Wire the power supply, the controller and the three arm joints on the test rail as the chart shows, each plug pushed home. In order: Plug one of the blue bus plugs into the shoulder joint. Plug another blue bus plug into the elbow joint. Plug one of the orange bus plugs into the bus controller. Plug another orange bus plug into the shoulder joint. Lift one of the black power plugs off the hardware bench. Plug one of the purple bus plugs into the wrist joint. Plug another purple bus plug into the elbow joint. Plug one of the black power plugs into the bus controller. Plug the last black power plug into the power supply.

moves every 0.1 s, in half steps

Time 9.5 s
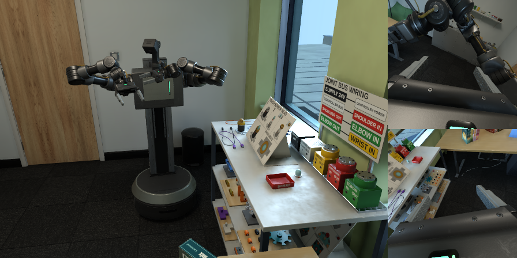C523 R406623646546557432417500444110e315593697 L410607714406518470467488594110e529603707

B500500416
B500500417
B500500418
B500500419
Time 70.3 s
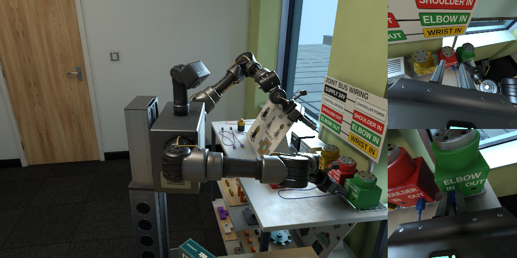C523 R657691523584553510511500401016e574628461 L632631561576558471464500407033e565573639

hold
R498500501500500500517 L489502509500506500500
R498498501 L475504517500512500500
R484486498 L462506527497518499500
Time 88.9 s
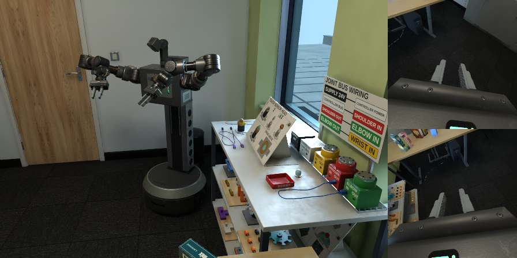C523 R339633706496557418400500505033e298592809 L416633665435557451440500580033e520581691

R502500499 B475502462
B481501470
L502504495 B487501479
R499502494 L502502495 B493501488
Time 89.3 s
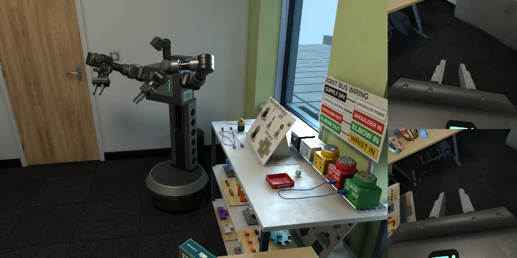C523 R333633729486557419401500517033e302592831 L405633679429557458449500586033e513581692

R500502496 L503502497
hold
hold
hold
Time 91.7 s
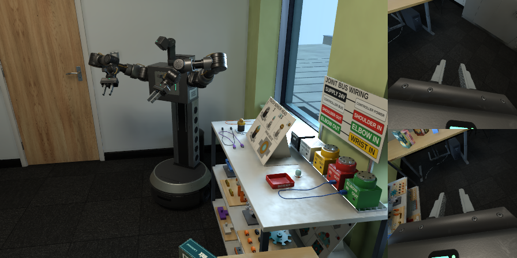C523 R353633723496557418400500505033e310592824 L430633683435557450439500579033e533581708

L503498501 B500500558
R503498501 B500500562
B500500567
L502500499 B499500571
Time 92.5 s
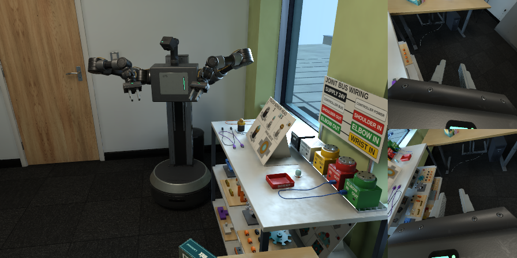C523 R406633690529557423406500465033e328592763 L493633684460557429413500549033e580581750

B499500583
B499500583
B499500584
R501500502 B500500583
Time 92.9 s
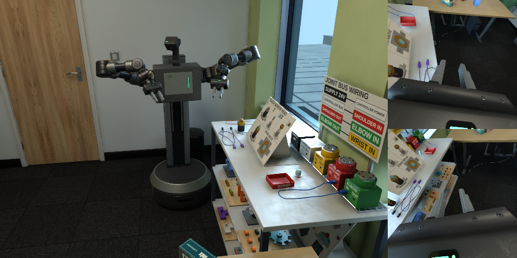C523 R449633681550557435420500440033e350592732 L535633700482557420403500522033e597581783

B500500581
B499500578
B499500576
B500500575
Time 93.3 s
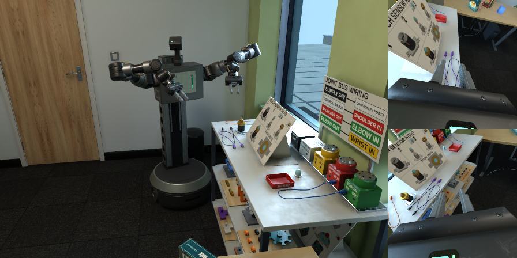C523 R486633683564557448437500422033e378592708 L565633721501557418400500498033e606581818

B500500571
B499500565
B499500562
B500500556
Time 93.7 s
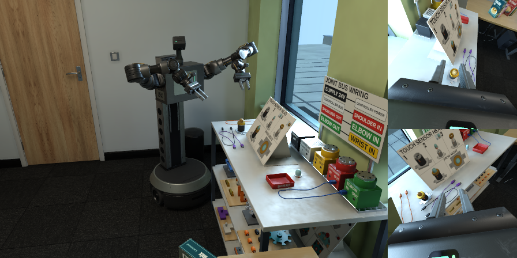C523 R515633691573557462453500412033e406592694 L585633744517557420402500479033e606581848

R498498501 B500500550
L499500498 B500500544
R497500499 B500500538
L497500499 B499500532
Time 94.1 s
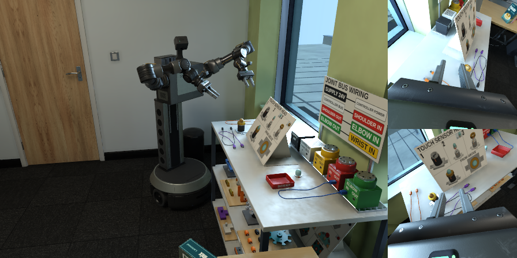C523 R533633699577557472465500406033e426592688 L596633761528557423406500466033e603581868

L497500499 B499500525
R497498499 B500500518
R497500497 L498500496 B500500511
hold
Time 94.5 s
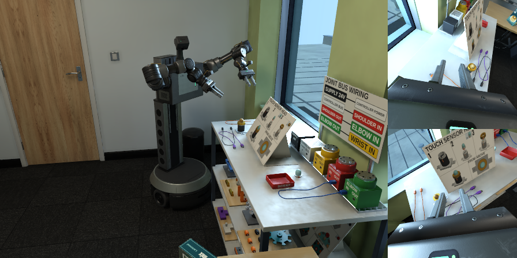C523 R540633703578557475470500405033e434592686 L599633767531557424408500462033e600581876

hold
hold
hold
hold
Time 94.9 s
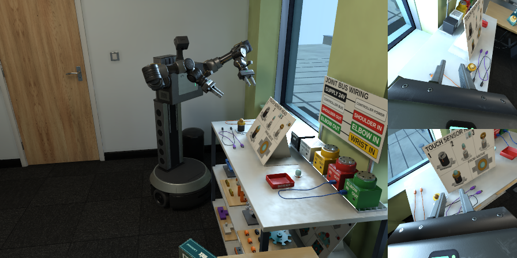C523 R539633703578557475470500405033e434592686 L598633767531557424408500462033e600581876

R503502501
R514512512500498500500 L504508498505494502500
R529526527500496500500 L506516499511488506500
R548544542500492500500 L510526498517480510500
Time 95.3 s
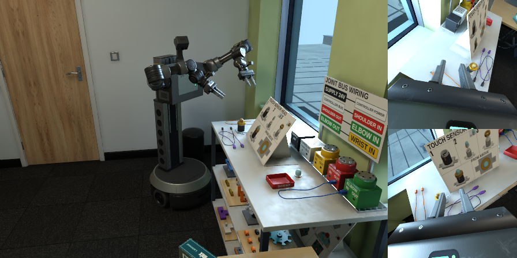C523 R543636706579557477472500404033e437593686 L599635767534562429410499457033e599579873

R563556551500490500504 L515534500522476510500
R571564559500490500500 L515536500523474512500
R572566563499490498507e590532512 L512534502523472514500
R571564563499490498500 L509534505524472516500
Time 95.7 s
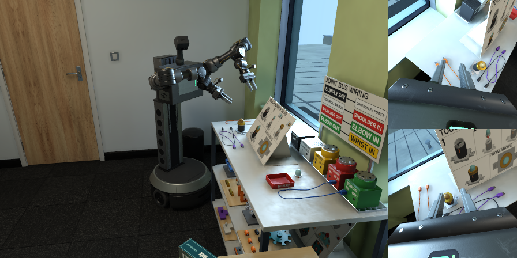C523 R557649718580557482478500402040e455599688 L602642767539575447419499441033e596574861

R571562563499490498500 L508534508522472517500
R572564563500490500500 L508536508521472519500
R572566563500488500500 L507536506521472519506
R572566563499488498500 L505536507521474519500
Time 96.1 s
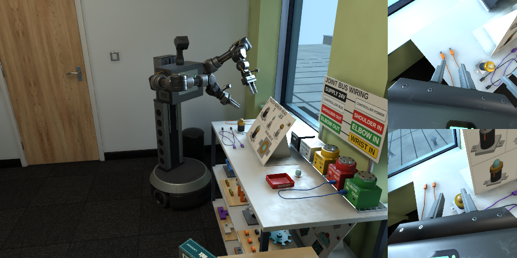C523 R572663731581557488486500401040e472609692 L604650768536587466433499426035e593573850

R570564562499488498500e567556530 L505534507519474520507
R569560560501490497500e567550535 L506536508518474523500
R566556557501490497500 L508538509516474523500
R552544545500492500500 L510542509515474524500
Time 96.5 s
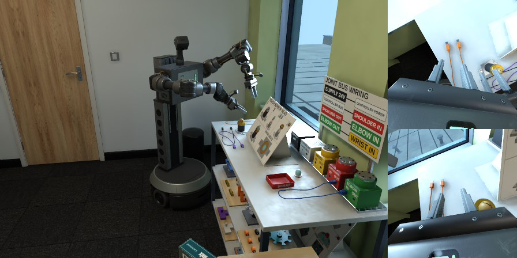C523 R584673742582556494492500400040e486619699 L605656770528594482445500416040e593577841

R535530531500494500500 L511542506515474524500
R517514514 L514544503515474526500e501530462
L517546499513474525500e503536462
R499500498 L526552495511474526500e505544461
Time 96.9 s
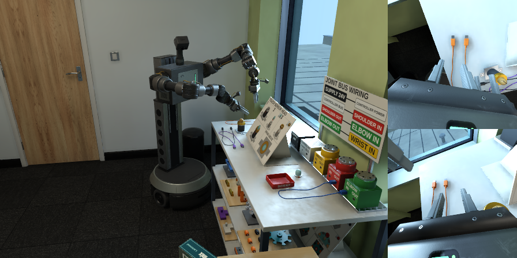C523 R589678746583556496495500400040e490623702 L608667770510599496464500407040e593583834

L533560495510476528500
L544564490507476527500
R500500500 L547564487507478525500
L542552486506482519500
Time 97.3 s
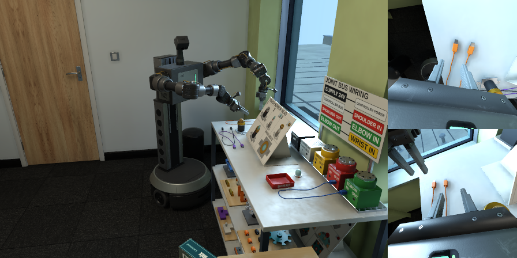C523 R589678746583556496495500400040e489623702 L616678769493600502478500402040e593596823

L529536487504488514500
L517518493
hold
hold
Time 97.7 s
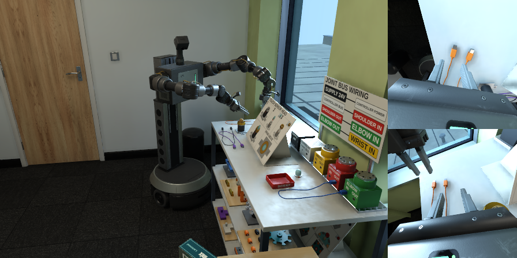C523 R589678746583556496495500400040e489623702 L620683767486599503483500401040e590603815

hold
hold
L497518497500498500500
L493538499
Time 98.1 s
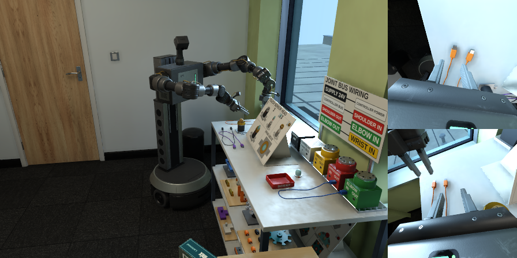C523 R589678746583556496495500400040e489623702 L620685767486599502484500401040e590603815

L489558500500498500500
L489564500
L489560500500498500500
L494548501
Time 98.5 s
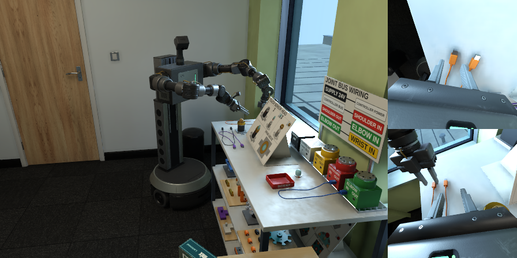C523 R589678746583556496495500400040e489623702 L618697767486599502485500401040e593611816

L494536501
L494532502
L498518501
L500506500
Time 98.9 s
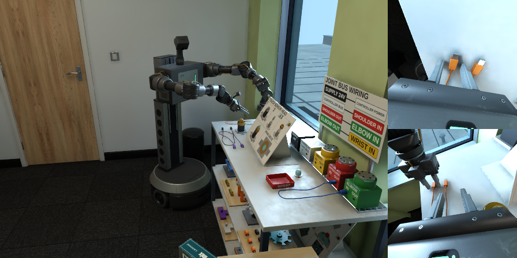C523 R589678746583556496495500400040e489623702 L617703767486599502485500401040e594615817

hold
L498500501500500500460
hold
L500500500
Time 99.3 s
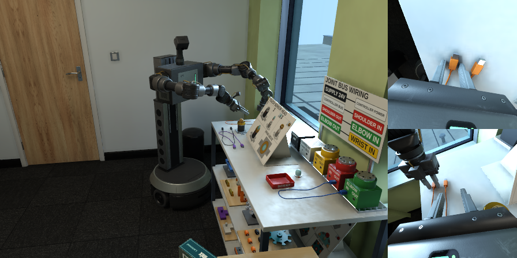C523 R589678746583556496495500400040e489623702 L617703767486599502485500401024e594615817

hold
hold
hold
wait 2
R512514512499504498500 L501482508
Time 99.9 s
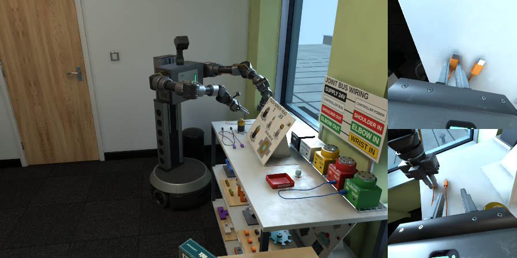C523 R589678746583556496495500400040e489623702 L617703767486599502485500401016e594615817

R527530523499506498500 L503462516
R542546537498510496500 L504442524498502496500
R548550541499512494500 L503434527497504493500
R540546537500510496500 L500440526496510486500
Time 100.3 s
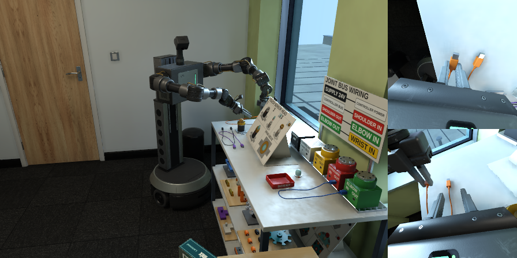C523 R596686752583554490489500401040e498630710 L617693771489599501484500401016e597606824

R529534527498506496500 L496452521497516477500
R516516513499504498500 L494460516495518472500
L493462514492520471500
L491462515490520472500e505454548
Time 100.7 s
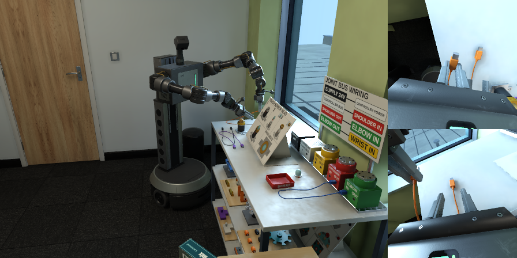C523 R601690755584553487485500401040e502634715 L617684775507600498472500404016e600597834

R498500501 L491462515491520473500
L491460515489520474500
L493462514489520474500
L492462512489518474500
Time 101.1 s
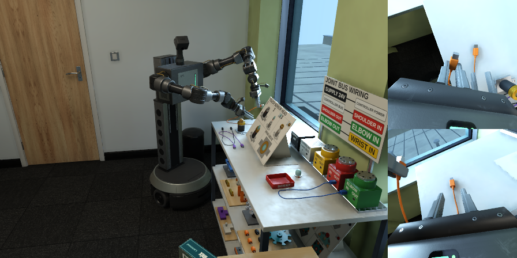C523 R600690755584553487485500401040e502634715 L615677778523597489460499408016e600589844

L492466512488516477500
L493472509490514482500
L496480506493510488500
L499490503
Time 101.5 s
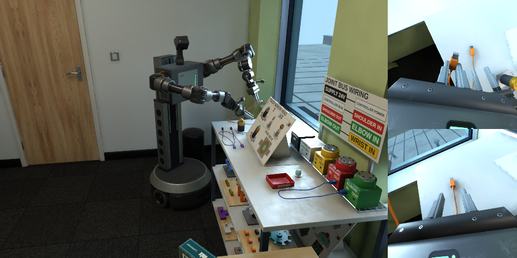C523 R600690756584553487485500401040e502634715 L614670780536591479450499413016e600585850

hold
hold
L500498500499500498500
R503500501
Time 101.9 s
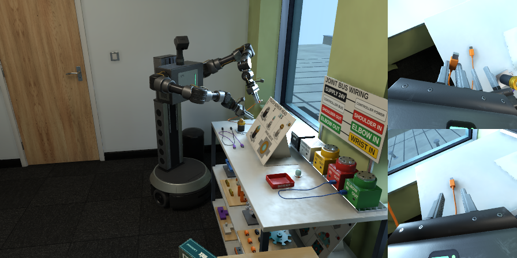C523 R600690755584553487485500401040e502634715 L614670780537590478449499414016e600585851

R519508498 L498500501
R539516494500502500500
R554526490500504500500
R560530492500504500500
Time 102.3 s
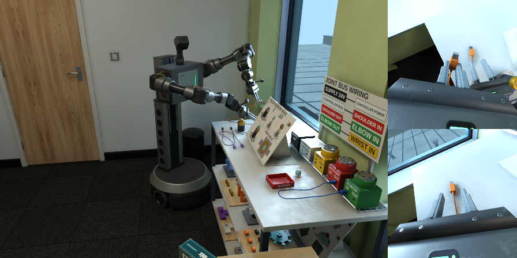C523 R609694754583553486484500401040e505636720 L614670780537590478450499414016e600585850

R551528493
R539524494 L500498500
R530524494
R524522496
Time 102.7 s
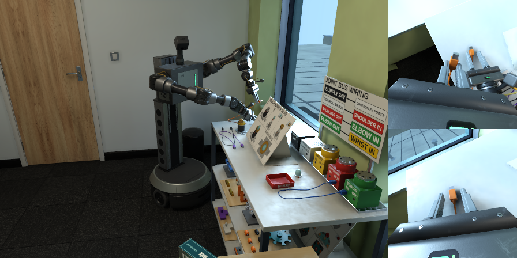C523 R617700753583553485483500401040e509640727 L614670780537590478449499414016e600585851

R514514496
hold
hold
R500500500500500500460
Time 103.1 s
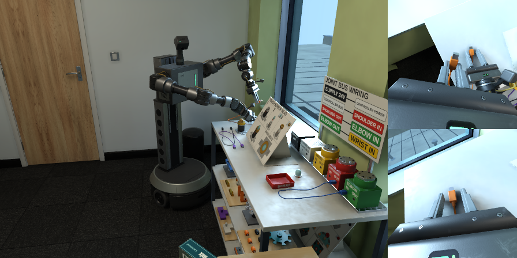C523 R618701753583553485483500401040e509642728 L614670780537590478449499414016e600585851

R500500500
hold
hold
hold
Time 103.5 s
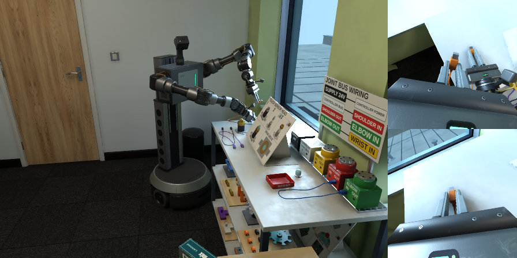C523 R618701753583553486483500401016e509642728 L614670780537590478449499414016e600585851

hold
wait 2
R500476500 L496488495499504498500
R498452501 L491474493498510496500
R492426497500502500500 L485462491498512494500
